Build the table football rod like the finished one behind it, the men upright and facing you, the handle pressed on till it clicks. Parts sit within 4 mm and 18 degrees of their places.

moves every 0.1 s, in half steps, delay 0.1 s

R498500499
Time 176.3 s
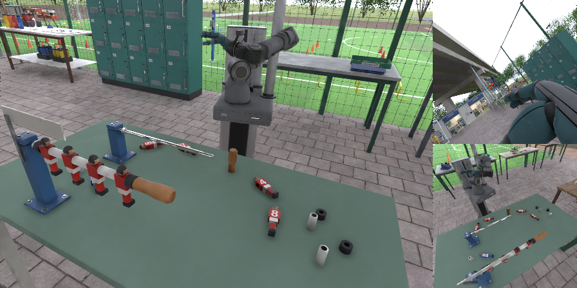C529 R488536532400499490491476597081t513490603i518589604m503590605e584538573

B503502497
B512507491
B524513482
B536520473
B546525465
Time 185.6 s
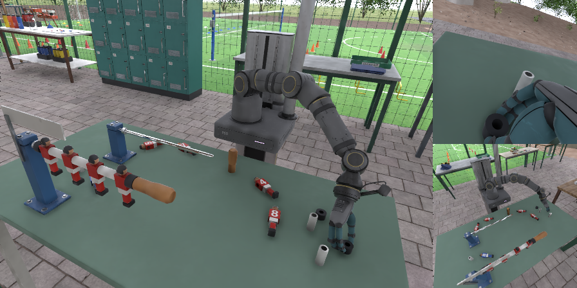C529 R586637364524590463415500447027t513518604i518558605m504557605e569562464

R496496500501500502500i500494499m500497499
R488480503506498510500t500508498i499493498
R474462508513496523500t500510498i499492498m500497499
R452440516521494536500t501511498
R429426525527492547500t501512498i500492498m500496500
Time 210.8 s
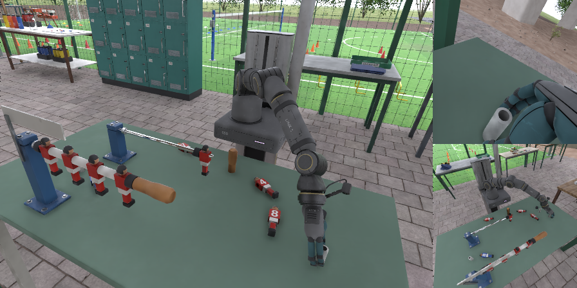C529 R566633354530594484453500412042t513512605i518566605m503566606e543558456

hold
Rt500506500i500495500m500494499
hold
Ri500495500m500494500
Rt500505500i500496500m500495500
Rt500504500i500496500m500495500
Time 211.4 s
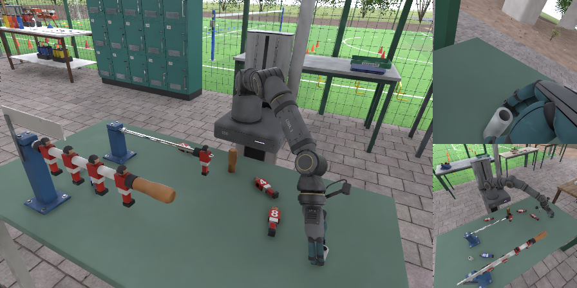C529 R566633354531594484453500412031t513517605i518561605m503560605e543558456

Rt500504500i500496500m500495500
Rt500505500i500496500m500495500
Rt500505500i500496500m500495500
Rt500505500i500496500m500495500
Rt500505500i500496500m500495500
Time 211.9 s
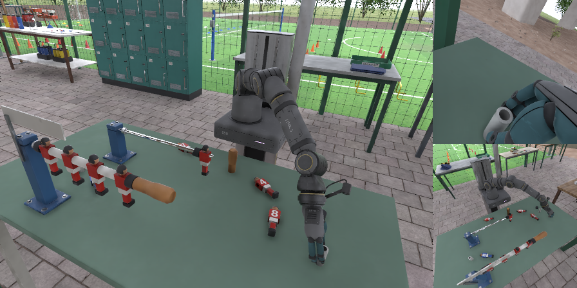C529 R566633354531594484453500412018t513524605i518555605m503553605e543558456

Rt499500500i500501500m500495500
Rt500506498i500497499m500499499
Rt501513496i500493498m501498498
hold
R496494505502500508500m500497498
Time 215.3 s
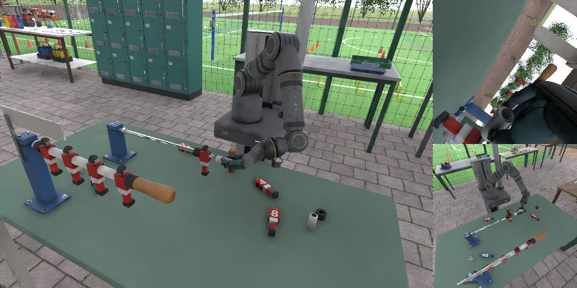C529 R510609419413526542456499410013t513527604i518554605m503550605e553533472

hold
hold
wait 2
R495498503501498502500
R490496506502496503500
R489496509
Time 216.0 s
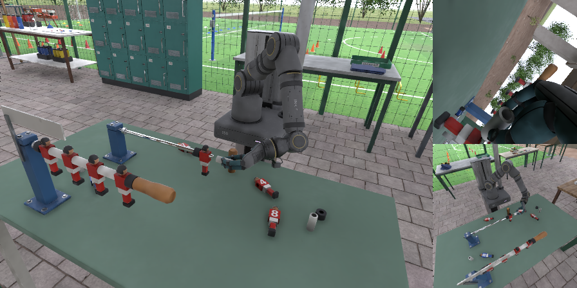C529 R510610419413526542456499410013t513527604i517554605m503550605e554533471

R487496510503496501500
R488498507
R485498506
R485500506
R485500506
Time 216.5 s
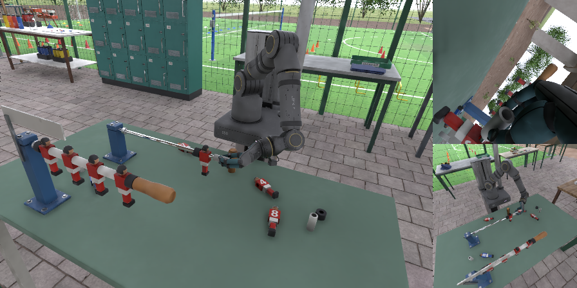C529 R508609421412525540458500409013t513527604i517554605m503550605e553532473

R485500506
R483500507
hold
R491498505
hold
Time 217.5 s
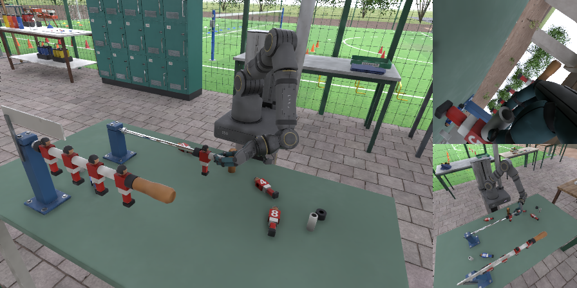C529 R504609423412525540458500409013t513527604i517554605m503550605e552531473

R448500525
R455500522
R463500517
R476500511
hold
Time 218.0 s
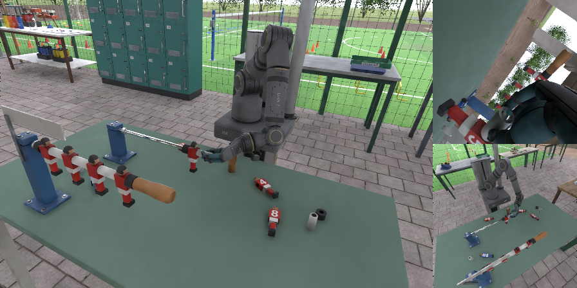C529 R494609427412525540458500409013t513527604i517554605m503550605e549529475

hold
hold
Rt500511496i500491497m501497499
R496498500t500504499i500497499m500499500
Rt500499500i500501500m500501500
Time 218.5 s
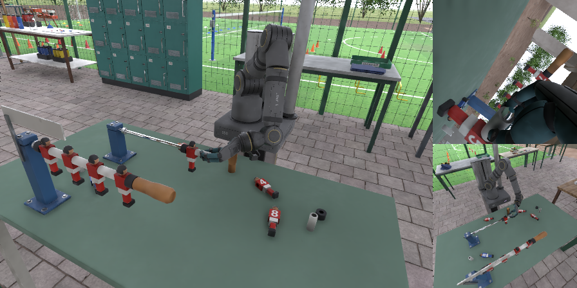C529 R494609428412525540458500409013t513526604i518554605m503550605e548528475

R494498501t500499500i500502500m500501500
R495500503t500498500i500502500m500502500
Rt500498500i500502500m500503500
R497500502t500495500i500505500m500508500
R497496499500498500500t500489500i500511500m500513500
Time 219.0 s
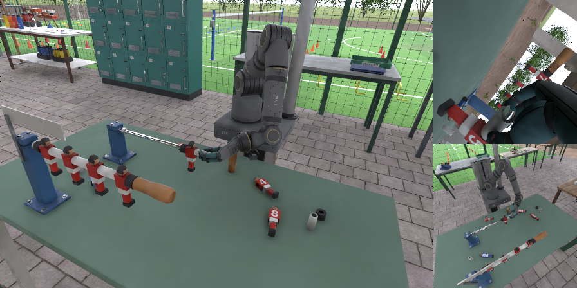C529 R493609428412525541458500409019t513524604i518557605m503553605e548528475

R504480495502490496500t500488500i500511500m500514500
R514462488506478490500i500507500
R523446473508466482500
R529444458512456477500m501501500
R533458442513450474500
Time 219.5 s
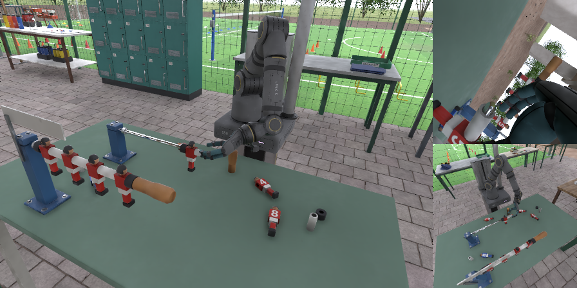C529 R495603425409530529471506404044t513511604i518568605m503568605e546523481

R537478432513446474500
R545498430513446474500
R554512434515446473500
R563520441515446473500
R569524447516446472500
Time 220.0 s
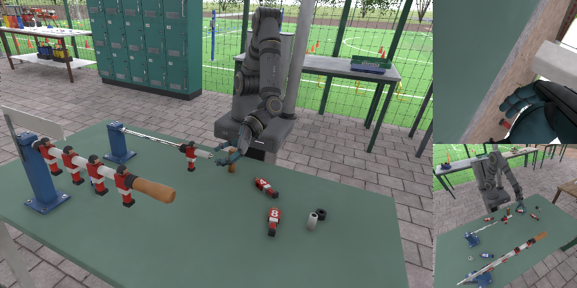C529 R505601410411546497512518402045t513511604i518568605m504568605e542516491

R572526449515446470500
R575528450517446469500
R575530450517446469500
R575528450517448469500
R573526451519448468500
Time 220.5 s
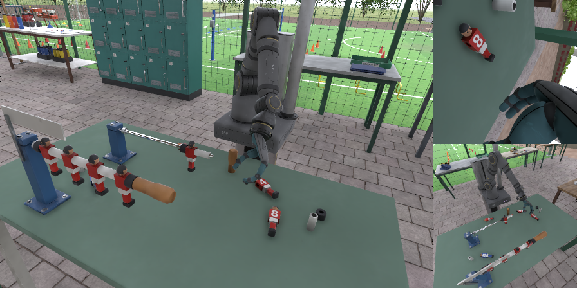C529 R522608398430565472553521418045t513511604i518568605m504568605e540517490

R572524449520450467500
R566520446519450466500
R559518445521452465500
R546516448521454465500
R536516454522458466500
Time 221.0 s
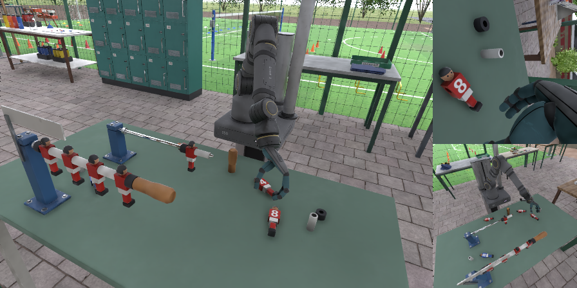C529 R537613386460584462583515446045t513511604i518568605m504568605e538522481

R524520465520462470500
R512524477516468475500
R505526488510474481500
R500522496505480485500
R500514500504488491500
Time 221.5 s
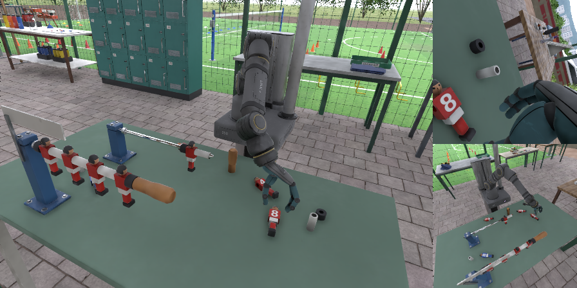C529 R543618380487593466595503470045t513511604i518568605m504568605e533533469

R498506501
hold
hold
R500516507500502500500
R502536511500504500500
R503554517500506500500
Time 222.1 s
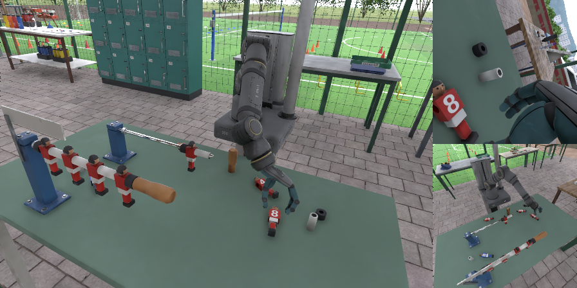C529 R543620380490594467596501473045t513511604i518568605m504568605e532536466

R503560517
R501560518499504498500
R501556513
R502546511
R501534506
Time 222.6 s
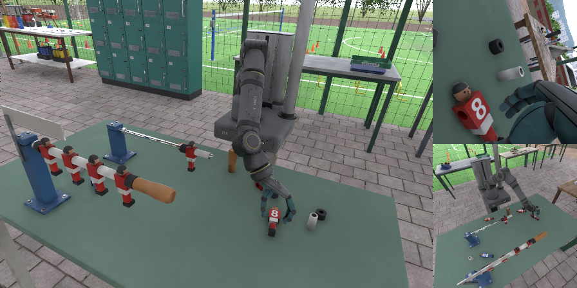C529 R544633383490594467596500470045t513511604i518568605m504568605e530539464

R500518504
R499508503
hold
hold
hold
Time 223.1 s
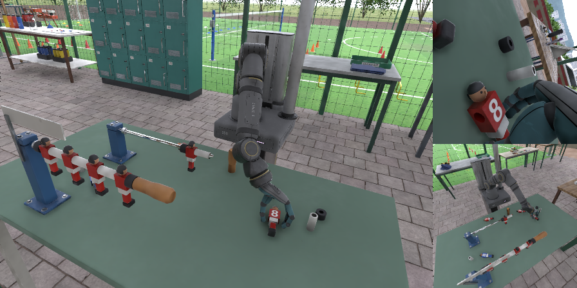C529 R544637384490594467595500470045t513511604i518568605m504568605e529541463

hold
hold
hold
R498496501
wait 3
Rt500503500i500497500m500497500
Rt500505500i500495500m500495500
Rt500505500i500495500
Rt500505500i500495500m500495500
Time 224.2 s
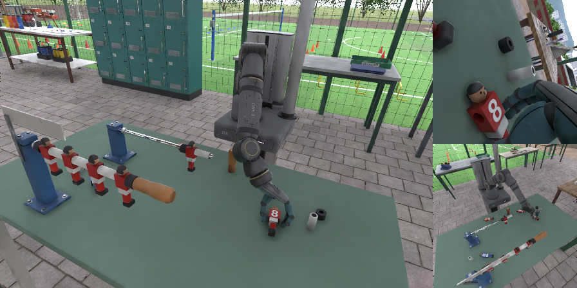C529 R544637384490594467595500470040t513513604i518566605m504565605e529541463

Rt500504500i500495500m500495500
Rt500504500i500495500m500495500
Rt500504500i500495500m500495500
Rt500504500i500495500m500495500
Rt500504500i500495500m500495500
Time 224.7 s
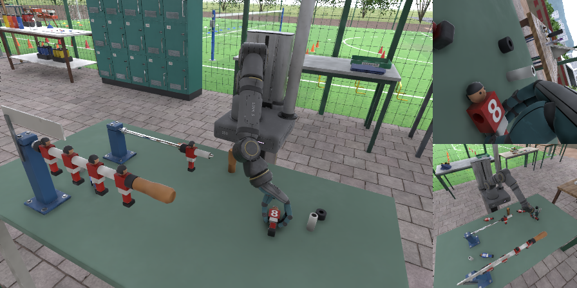C529 R544637384490594467595500470027t513519605i518558605m504558605e529541463

Rt500504500i500495500m500495500
Rt500499500i500499500m500495500
Rt500504499i500498499m500500499
Rt501510498i500495499m500499499
Rt501515496i500492498m500498499
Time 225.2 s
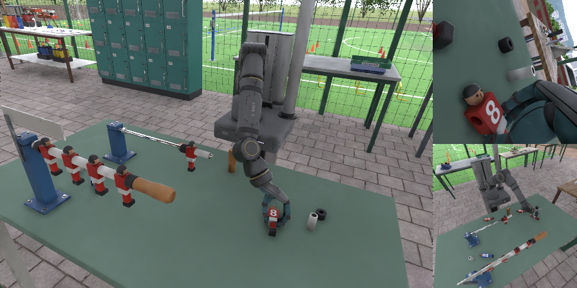C529 R544637384490594467595500470021t513520605i518554605m504553606e529541463

R498498501500502500500t501514496m500497498
R497494502499510494500t501514496i499490496m500495498
R495488503497522488500t501511497i499491497
R489482509494536478500t501509498i499492498m500497499
R483478514495546471500
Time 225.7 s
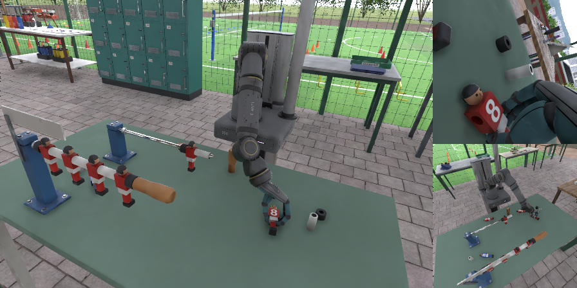C529 R544636384491594467594497465018t513523604i518554605m504553605e528540464

R474478519494550466500
R472478523493552465500
R470480524493554465500t502511497i499491497
R471480526493554465500t502513497m500497499
R471482526493554465500t502514496i499490497m500496499
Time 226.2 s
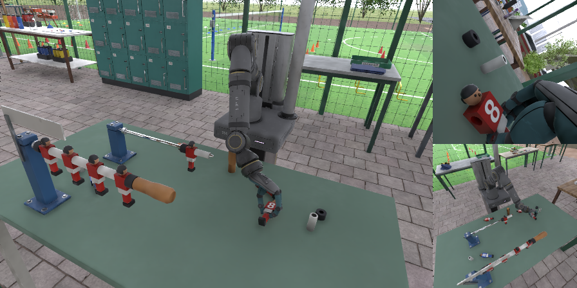C529 R540632388501593464572475436018t513523604i518554606m503553605e520534470

R471482526493554465500i500490497
R473484525493556465500t501510498i500492498m500498500
R475486524493556467500
R479486524493558467500
R482488522492558470500
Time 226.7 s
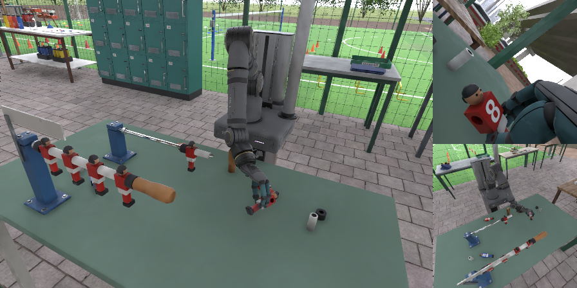C529 R534628393509590457532457416018t513523605i518554606m503553605e519530474

R485488522492558470500
R487490521492558470500
R487488521493558472500
R488488523493558472500
R490488522493558472500
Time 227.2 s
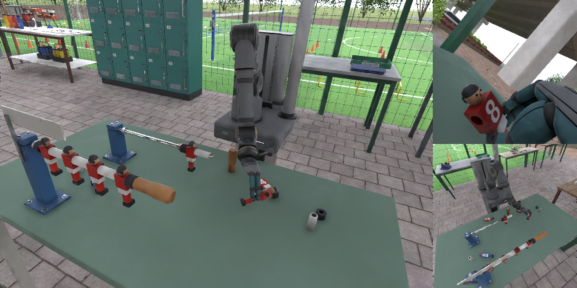C529 R531626398508585448484450415018t513523605i518554606m503553605e523528476

R491490524493558472500t502512497i499491497m500497499
R489488525493560472500t502513496i499490496
R489486525493560472500t501512497i500491497
R487484526491560473500t501513496i500490497
R488484528491558473500t501514496m501497498
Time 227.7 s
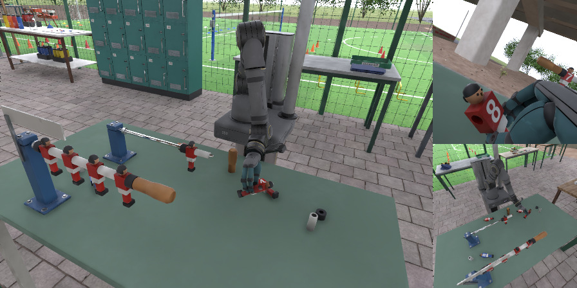C529 R529623403502581441440454435018t513523604i517554605m503552605e528526476

R485482530493558472500
R483478531493558472500
R480476533493558472500
R477474536491558473500
R474476538490558471500
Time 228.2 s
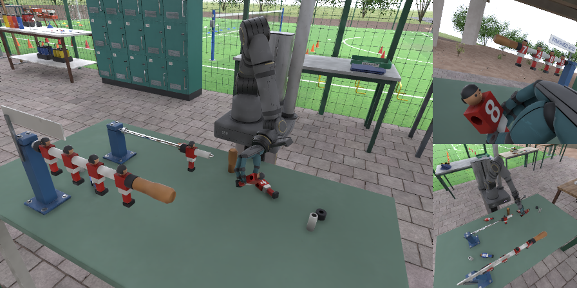C529 R526618409492578437411466470018t512523604i518554605m504553605e531524479

R469476539490558471500
R465478539492556470500
R460482539492556470500
R457490538492556470500
R456496537490554471500t502509498i499492498m500498500
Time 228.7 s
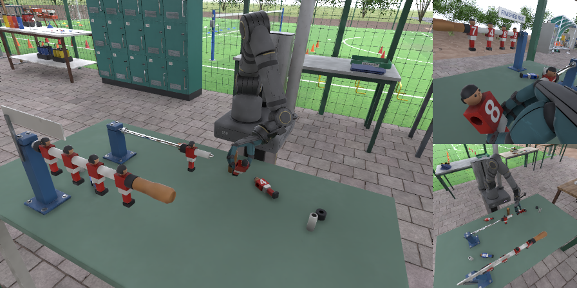C529 R519614417482576438402487512018t512523604i518554605m504553605e531520485

R458504531492548474500
R462508526491542477500
R467512519494532482500
R474510515495524487500
R483506507498514492500
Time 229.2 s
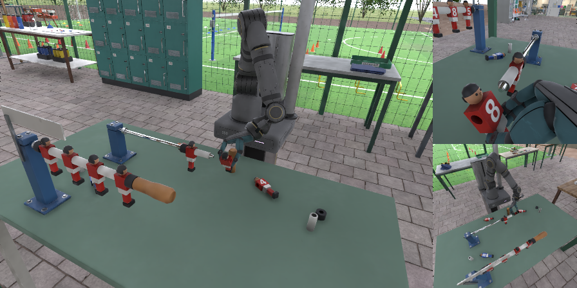C529 R511614424475576440411507545018t513523604i517554606m504553605e529518488

hold
hold
R498500501
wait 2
R495500503501498502500
R492500507502498503500
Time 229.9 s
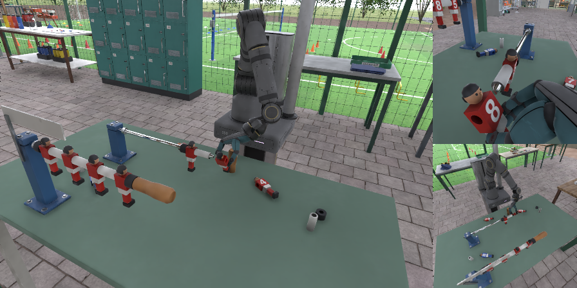C529 R509615425474576441414510551018t513523605i517554606m504553605e528518488

R489500509503498505500
R489500509503498505500
R486502508
R486500508
R486500508
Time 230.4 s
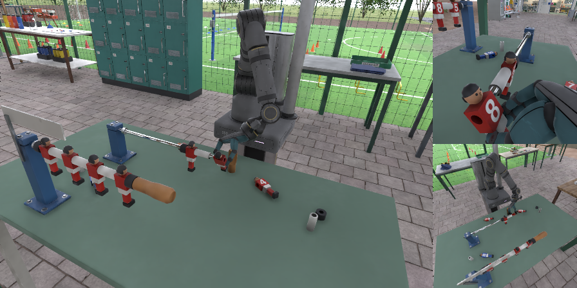C529 R507616426472576442413506550018t513523605i517554606m504553605e528518488

R486498508
R485500506
R485500506
R485500506
R485500506
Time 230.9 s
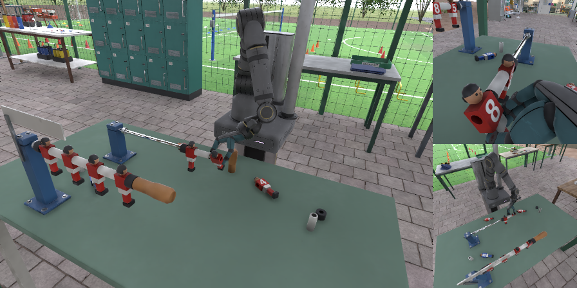C529 R505616428472576442413506550018t513523605i517554606m504553605e528518489

R485498506
R485498506
R485498506
R485500506
R485500506
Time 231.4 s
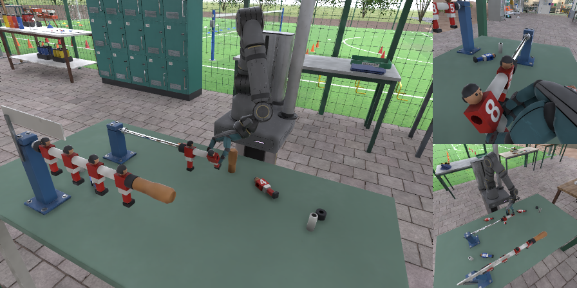C529 R502615429472576442413506550018t513523605i517554606m504553605e528517490

R485500506
R485500506
R486500508
R486500508
R486500508
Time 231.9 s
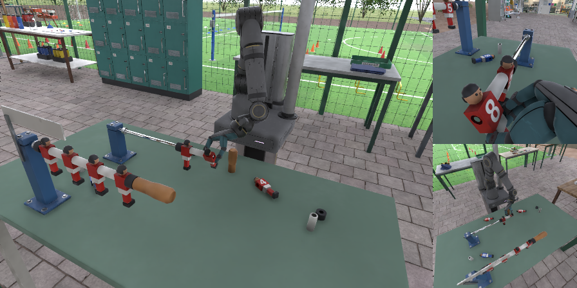C529 R499616431472576442413506550018t513523605i517554606m504553605e527516492

R487498505
hold
hold
hold
hold
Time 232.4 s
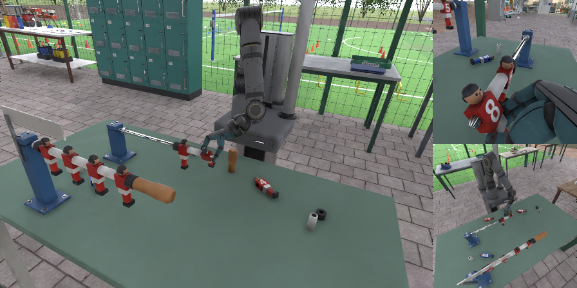C529 R497615432472576442413506550018t513523605i517554606m504553605e527516493

R498500501t500505499i500496499m500499500
R496500500t499500500i500499500m500499500
Rt500499500i500501500m500501500
R496500500t500499500i500502500m500502500
R497500502t501498500i500503500m500503500
R495500503t501497500i500503500m500503500
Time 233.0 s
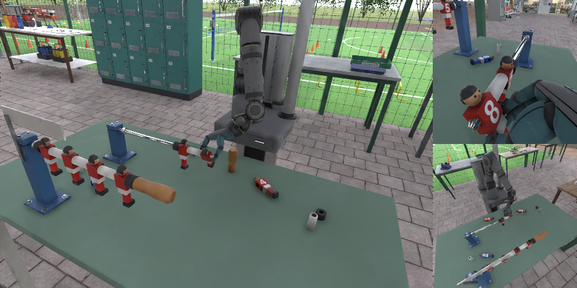C529 R496616432472576442413506550022t513521605i518556606m504554605e527516493

Rt500492500i500508500m500510500
R498498504t500492500i500509500m500511500
R516486516505500501500
R540472525515500503500t500498500
R577462518531500505500
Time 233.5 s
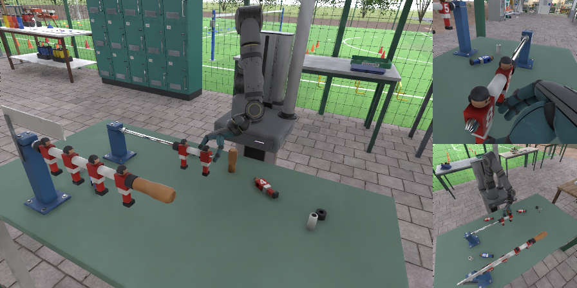C529 R496615433472577442413506550040t513513605i518565606m504565606e527516493

R608462500543498507500
R630476473549488504500
R637490453541476499500
R632508438527464494500
R626518427510452490500
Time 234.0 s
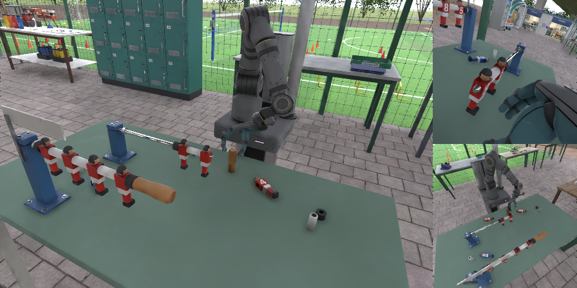C529 R519609432472589463411490544042t513512605i518567606m504566606e532517490

R619524418499446487500
R615526411495444484500
R614524405497444488500
R612524401501446490500
R605524402503448494500
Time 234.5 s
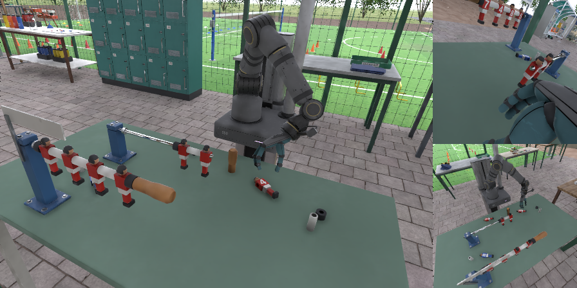C529 R545614414493592461400496508042t513512605i518567606m504566606e535523479

R594528407507452496500
R572536417508458498500
R550542430507466500500
R530546439504478500500
R519546445
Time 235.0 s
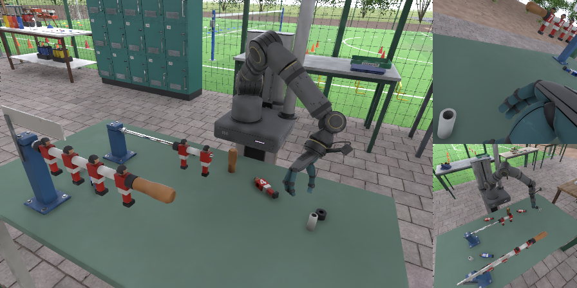C529 R565621396508594466403499475042t513512605i518567606m504566606e540535467

R514544448
R515544450
R511538455
R510532462
R505518476
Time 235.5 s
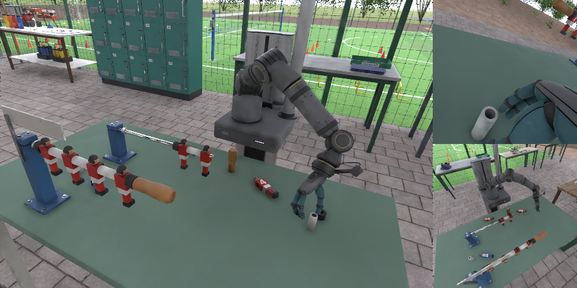C529 R569631384509594468404500470042t513512605i518567606m504566606e544547460

R503508489
hold
hold
hold
hold
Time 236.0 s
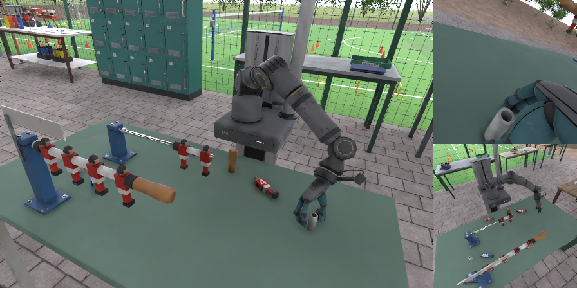C529 R570633381510594467405499470042t513512605i518567606m504566606e545551458

hold
Rt500504500i500497500m500497500
Rt500506500i500494500m500495500
Rt500506500m500494500
Rt500506500i500493500m500494500
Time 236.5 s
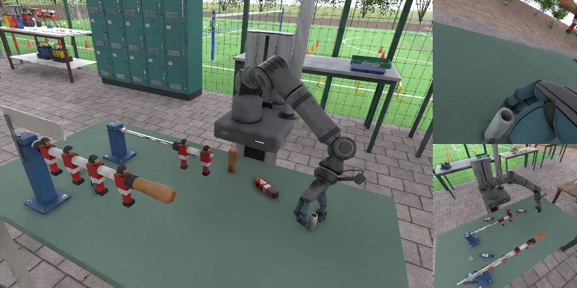C529 R570633381510594467405499470036t513515605i518564606m504564606e545551458

Rt500505500i500493500m500494500
Rt500505500i500493500m500494500
Rt500505500i500493500m500494500
Rt500505500i500493500m500494500
Rt499505500i500493500m500494500
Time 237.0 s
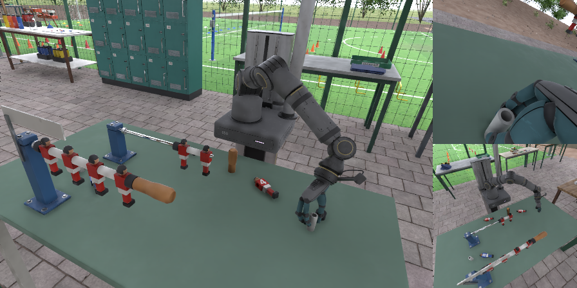C529 R570633381510594467405499470019t513523605i518554606m504555606e545551458

Rt500501499i500498499m500494499
Rt500506498i500495498m500499499
Rt501514496i499492497m500498498
Rt502520494i499488496m500497498
Rm500495498
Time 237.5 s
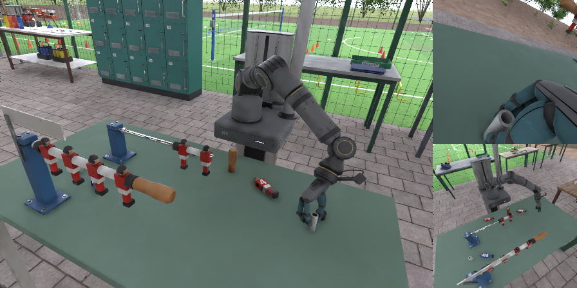C529 R570633381510594467405499470015t513524605i518551606m504552605e545551458

R496498500i499487495
R492492502507498508500
R485484506516494516500
R472476516526490529500
R457470522533488537500
